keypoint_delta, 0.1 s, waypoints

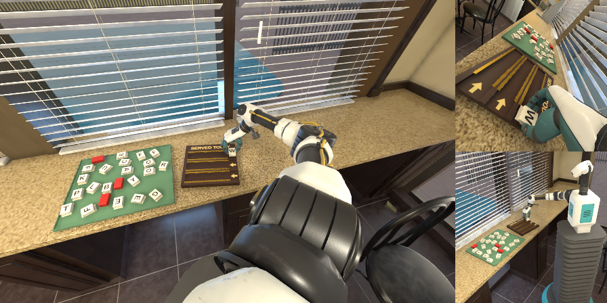R 22 628 610, 0 100 0, -100 0 -6, 29, tips 15 26 124, 24 69 125, 6 69 125, -10 43 56, -22 41 51. Base. Head -56 46. Camera 676, 0 72 69, 100 0 0

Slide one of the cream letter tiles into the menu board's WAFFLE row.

R502511497484500500512499502t501516495i499491498m500492498r500500500l500500500 B500499501 E501500
